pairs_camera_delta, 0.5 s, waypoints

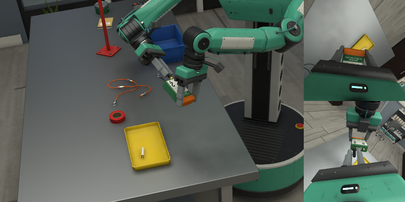R 51 -95 1588, 58 74 -34, -52 2 -86, 15. L 115 -2 1529, -12 90 41, -69 22 -69, 65. Camera 1077, -11 -81 -58

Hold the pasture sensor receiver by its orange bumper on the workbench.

R: position x=+1 y=+0 z=+0 rotation rx=+36.8 ry=+46.7 rz=-21.3 | L: position x=+0 y=+0 z=+0 rotation rx=+0.1 ry=-0.1 rz=+0.1 grip=-10
